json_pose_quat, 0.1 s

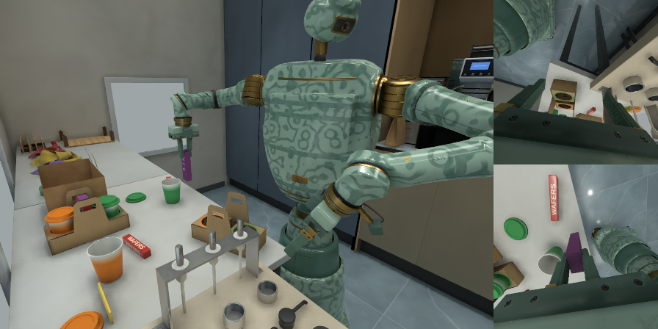R 248 -461 168, -1 -1 -100, -96 29 0, 23. L 429 135 119, 0 -53 -85, 100 -1 1, 110. Base. Camera 904 313 456, -77 -55 -32, -58 81 1
{"right": {"position": [0.248, -0.461, 0.168], "rotation": [0.004, 0.594, -0.804, 0.000], "gripper": 0.023}, "left": {"position": [0.429, 0.135, 0.119], "rotation": [0.194, 0.686, 0.675, -0.193], "gripper": 0.110}, "base": [0.000, 0.000, 0.000]}

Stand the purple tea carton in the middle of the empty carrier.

{"right": {"position": [0.274, -0.425, 0.206], "rotation": [0.004, 0.528, -0.849, 0.000], "gripper": 0.021}, "left": {"position": [0.430, 0.135, 0.119]}}
